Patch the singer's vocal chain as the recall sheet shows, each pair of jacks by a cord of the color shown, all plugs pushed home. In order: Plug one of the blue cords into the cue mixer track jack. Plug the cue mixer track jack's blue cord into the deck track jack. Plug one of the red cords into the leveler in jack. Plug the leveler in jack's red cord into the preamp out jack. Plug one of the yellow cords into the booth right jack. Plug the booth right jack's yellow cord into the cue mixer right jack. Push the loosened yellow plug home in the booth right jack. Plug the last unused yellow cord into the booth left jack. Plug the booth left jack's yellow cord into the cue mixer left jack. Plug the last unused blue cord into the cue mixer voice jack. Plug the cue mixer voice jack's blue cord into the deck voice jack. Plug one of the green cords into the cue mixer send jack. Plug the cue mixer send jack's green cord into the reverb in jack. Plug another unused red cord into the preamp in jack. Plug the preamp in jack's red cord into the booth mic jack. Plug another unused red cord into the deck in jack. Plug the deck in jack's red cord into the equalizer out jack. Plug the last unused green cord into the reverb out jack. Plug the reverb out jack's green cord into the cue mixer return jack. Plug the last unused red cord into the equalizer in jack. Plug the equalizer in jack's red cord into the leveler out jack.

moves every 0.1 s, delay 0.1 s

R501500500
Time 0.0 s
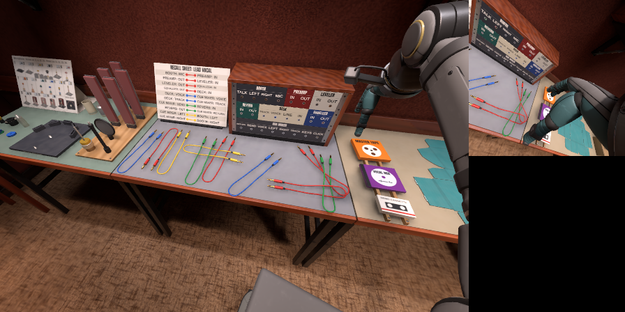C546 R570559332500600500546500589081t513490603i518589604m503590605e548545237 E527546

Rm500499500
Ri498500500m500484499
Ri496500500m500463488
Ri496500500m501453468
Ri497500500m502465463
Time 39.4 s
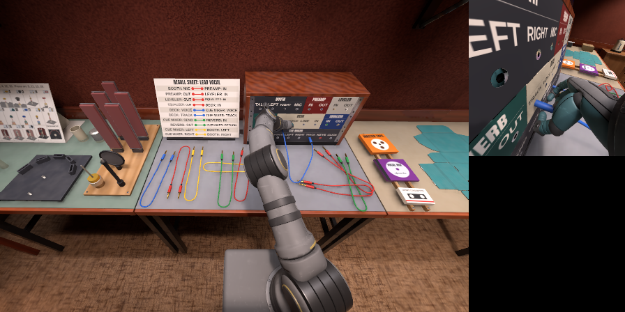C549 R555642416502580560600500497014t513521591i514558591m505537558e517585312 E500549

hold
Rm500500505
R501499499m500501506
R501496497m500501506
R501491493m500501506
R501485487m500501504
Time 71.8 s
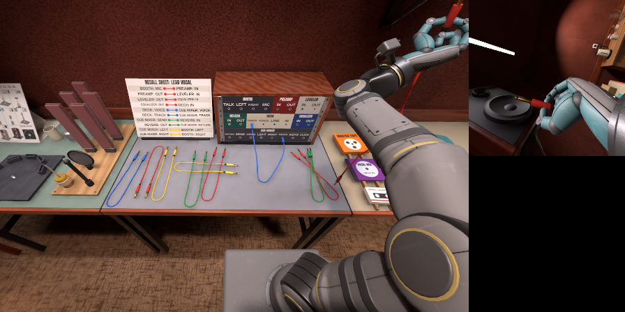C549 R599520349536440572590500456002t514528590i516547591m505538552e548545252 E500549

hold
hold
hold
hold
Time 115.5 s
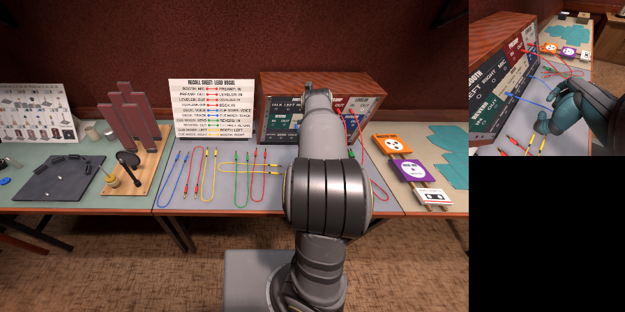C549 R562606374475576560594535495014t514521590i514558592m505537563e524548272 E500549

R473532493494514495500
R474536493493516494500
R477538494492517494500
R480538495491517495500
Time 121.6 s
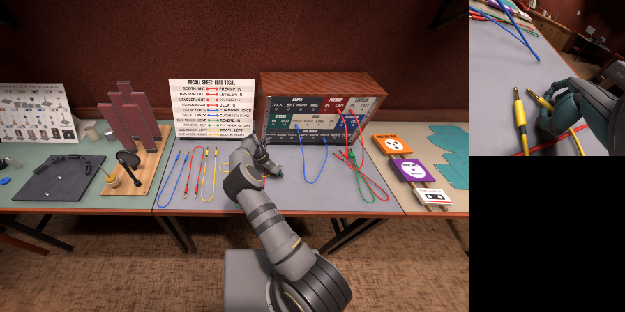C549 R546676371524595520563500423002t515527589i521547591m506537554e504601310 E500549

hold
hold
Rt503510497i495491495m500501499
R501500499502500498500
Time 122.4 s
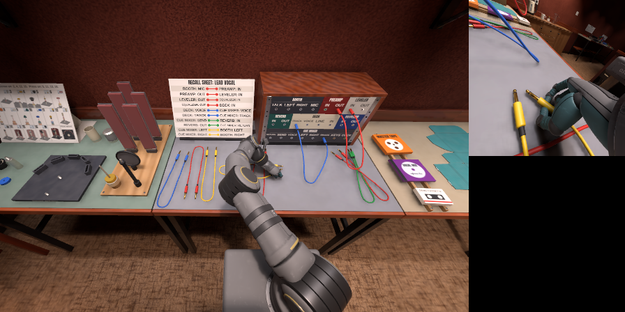C549 R546676371531591526563500423002t515528589i517547592m506538552e501601309 E500549

R500501500514500482500
R500500500513500484500
R500500500511500486500
R501500500508499490500t503509497
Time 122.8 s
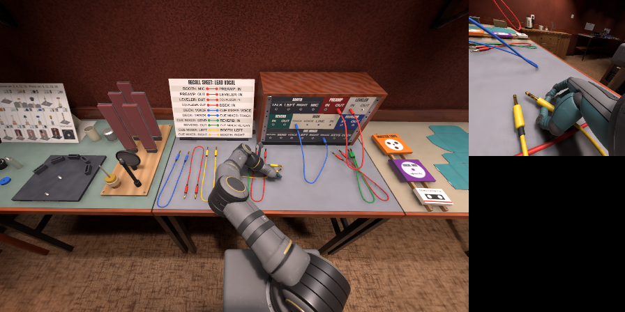C549 R547676372547579539563500423002t515528589i517547592m506538552e494606304 E500549

Rt503506498i500492495
R501500500
R501500500501500500500
hold
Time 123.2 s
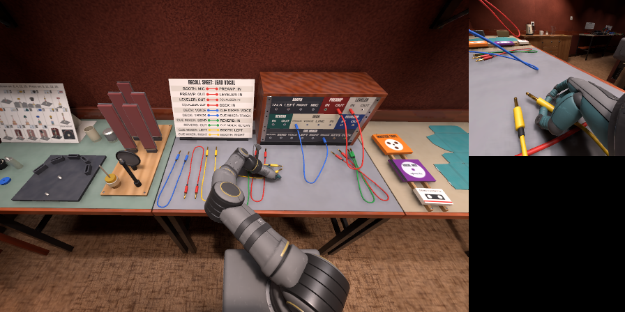C549 R547676372552573543564500423003t516528590i516547592m506538552e492609301 E500549

hold
R500497500
R499493500
R499485500
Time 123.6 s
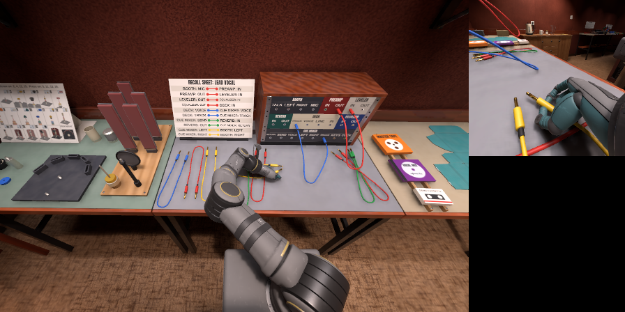C549 R547675372552573544564501423003t516528590i516547592m506538552e491608301 E500549

R498477500500500499500
R499466500502499497500t500503499i500496497
R499455500504497495500
R500444499508494491500t500504499
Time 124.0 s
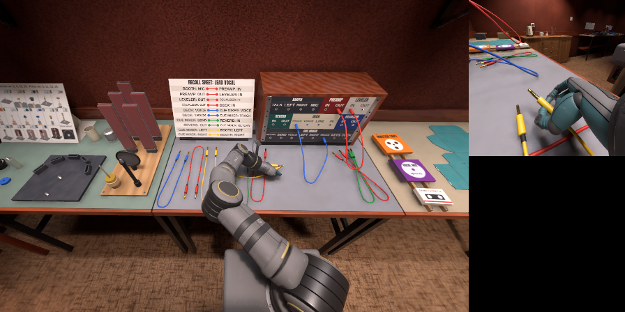C549 R546668372553572545564500424004t516527590i515547591m506538552e490605300 E500549

R501437499510491489500t501505499i501495498e476488466
R502433498513488486500t501506498i501494497e473496461
R502432498516487485500t501508497i501493496e472508457
R502431498519486484500t501509496i502492495e474515455
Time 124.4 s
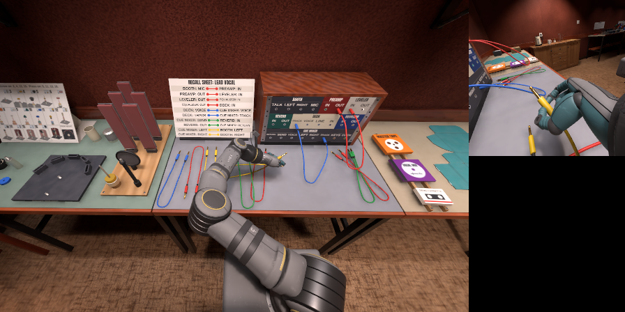C549 R546647372556560558572500431004t516527590i515547591m506538552e484600291 E500549

R503431498521485483500t501510496i502491495e478524458
R503431499522484483500e482532461
R503431499524484483500t501510496i501490494e488537468
R501431500525483484500t501510496e492539472
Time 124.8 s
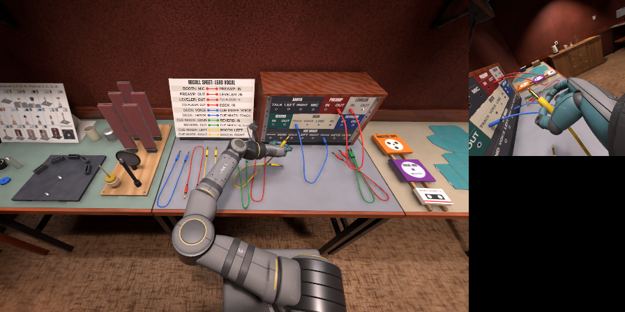C549 R547624372552534578583500444003t516528590i517547591m506538552e476606277 E500549

R499431500527483485500
R495432501528482487500
R492433502529483488500
R487434503528483490500
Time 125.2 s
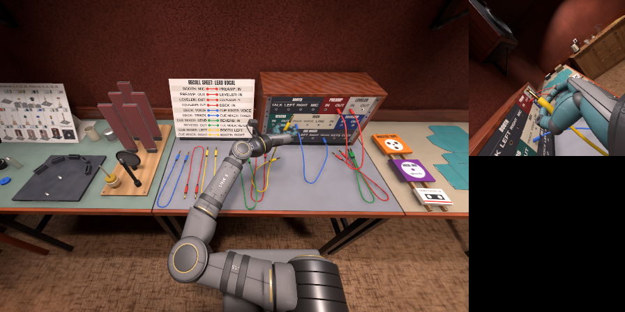C549 R545600373539501592592501461002t515528590i516547591m506538552e474617269 E500549

R483435505528483491500
R478436506528484493500
R474438507527484494500e511526518
R470440508526485495500e512521522
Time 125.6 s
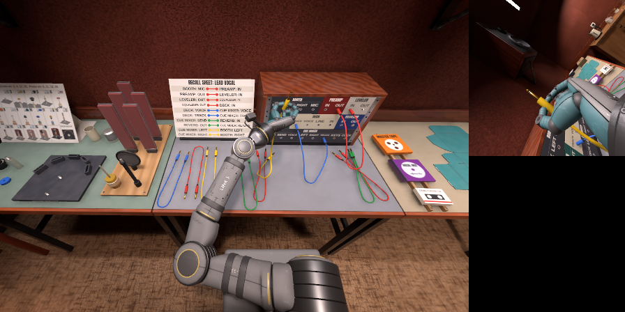C549 R539578374520468593598501480002t515528590i516547591m506538552e475624270 E500549

R469441508524486496500e512514524
R468441508522487498500e511506526
R468440508519489499500e511500528
R468440508514491499500e508489526
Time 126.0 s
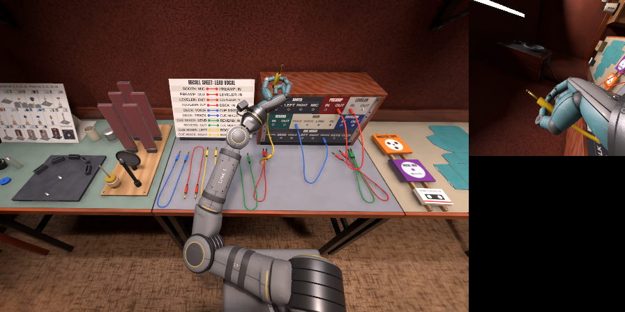C549 R528558376504444583600501495002t515528590i516547591m506538552e479629277 E500549

R468440508510494499500
R468440507
R468440506
R472446505
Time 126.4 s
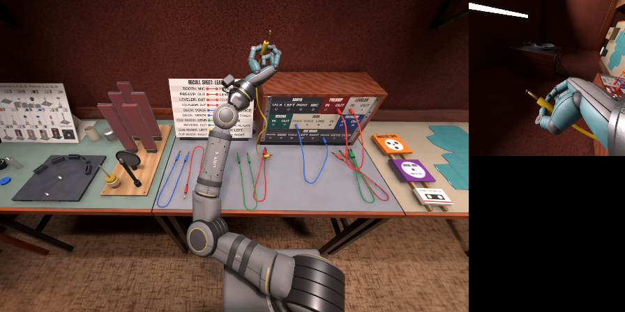C549 R516538379499435576600500502002t515528590i516547591m506538552e481623285 E500549

R477454504
R483466504
R488474503
R492483502
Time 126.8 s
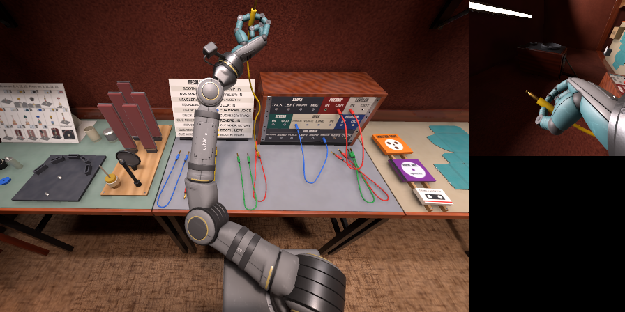C549 R508523380499435576600500502002t515528590i516547591m506538552e482611289 E500549

R496489501
hold
R500497501
hold
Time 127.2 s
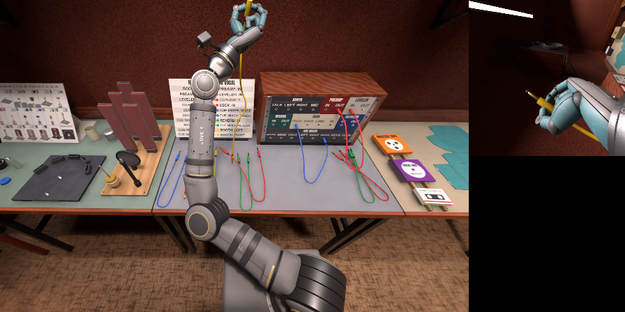C549 R506520380498435576600500502002t515528590i516547591m506538552e482607290 E500549

hold
hold
hold
Rt503510496
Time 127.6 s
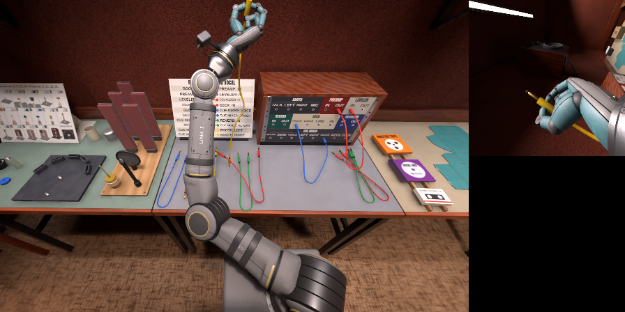C549 R506520380498435576600500502002t515528590i516547591m506538552e482607290 E500549

R503500500
hold
hold
hold
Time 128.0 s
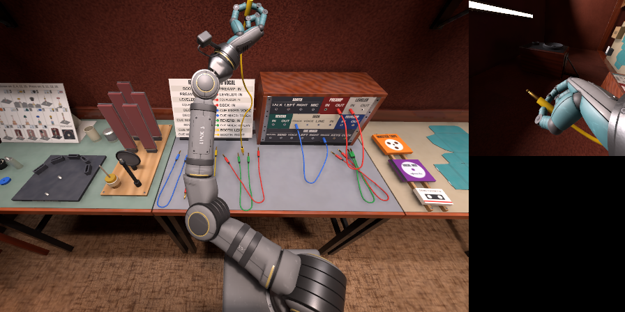C549 R507520380498435576600500502002t516528590i516547591m506538552e482607290 E500549

hold
R502499501
hold
hold
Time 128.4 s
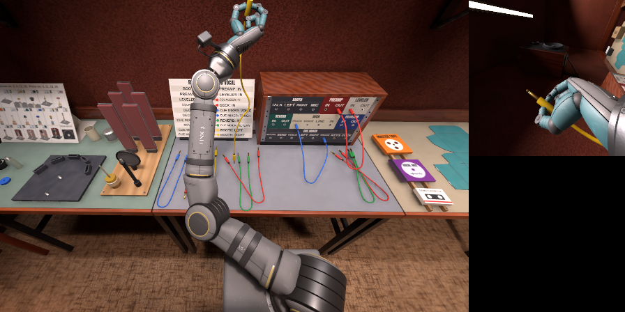C549 R507520380498435576600500502002t516528590i516547591m506538552e482607290 E500549

R502500500
hold
hold
hold
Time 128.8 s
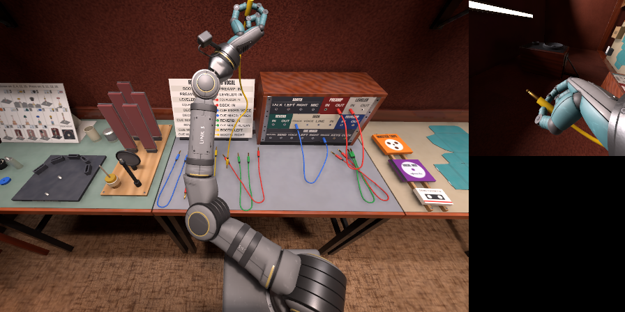C549 R507520380498435576600500502002t516528590i516547591m506538552e482607290 E500549

hold
hold
hold
hold
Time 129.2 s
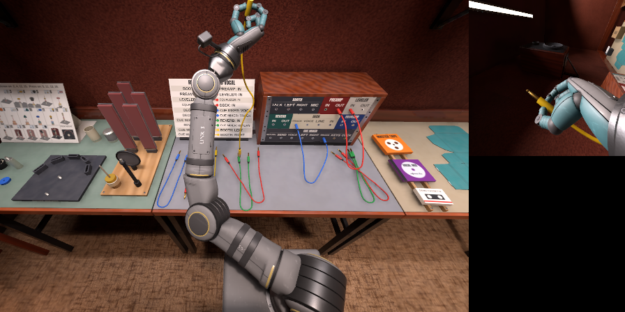C549 R507520380498435576600500502002t516528590i516547591m506538552e482607290 E500549

hold
hold
hold
hold
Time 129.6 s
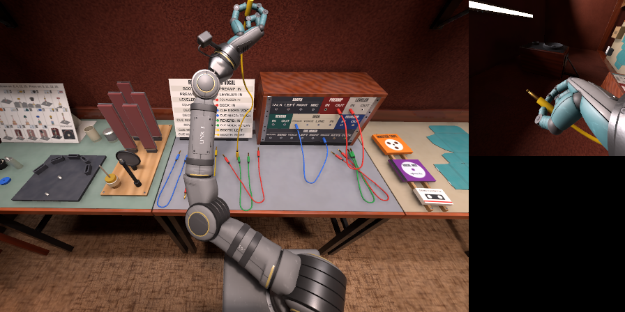C549 R507520380498435576600500502002t516528590i516547591m506538552e482607290 E500549

hold
hold
hold
hold
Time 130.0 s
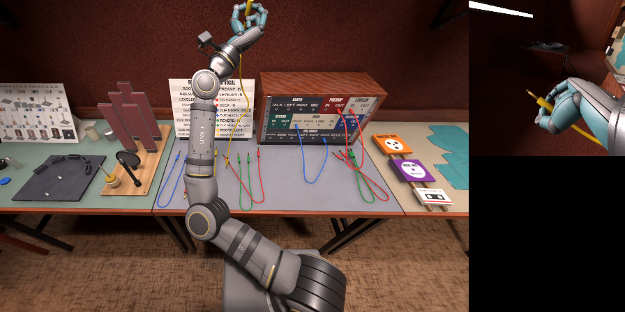C549 R507520380498435576600500502002t516528590i516547591m506538552e482607290 E500549

hold
hold
hold
hold
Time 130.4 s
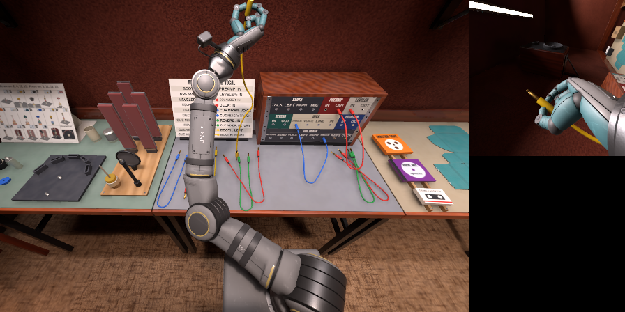C549 R507520380498435576600500502002t516528590i516547591m506538552e482607290 E500549

hold
hold
hold
hold
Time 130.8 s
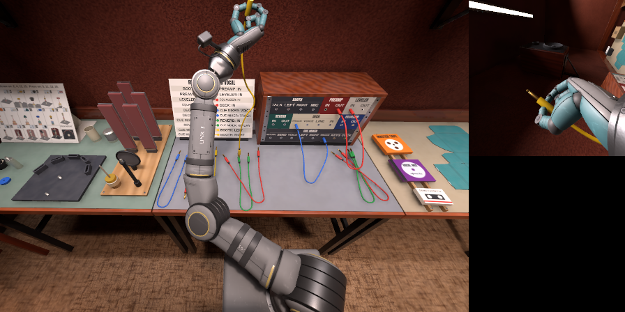C549 R507520380498435576600500502002t516528590i516547591m506538552e482607290 E500549

hold
hold
hold
hold
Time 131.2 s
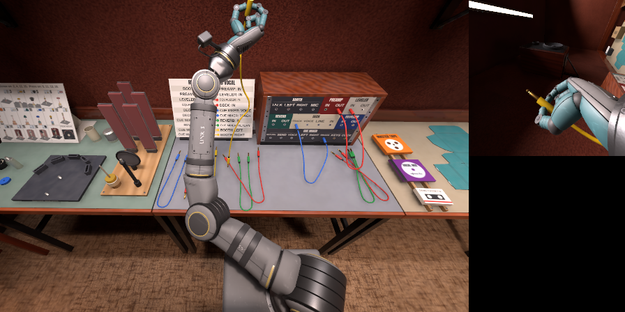C549 R507520380498435576600500502002t516528590i516547591m506538552e482607290 E500549

hold
hold
hold
hold
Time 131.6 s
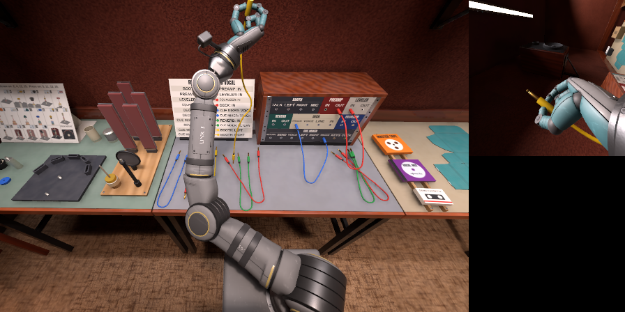C549 R507520380498435576600500502002t516528590i516547591m506538552e482607290 E500549

hold
hold
hold
hold
